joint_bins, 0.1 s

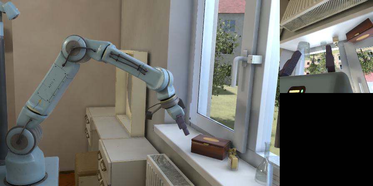R joints 12 26 -13 89 4 46 -36, 630 -207 1108, 45 -10 -89, 16 99 -3, 72. Torso joints 516. Base. Camera 214 -1146 1396, 26 95 -16, 97 -26 3

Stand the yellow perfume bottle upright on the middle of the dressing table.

123 136 127 121 133 116 139 255 128 128 128 128
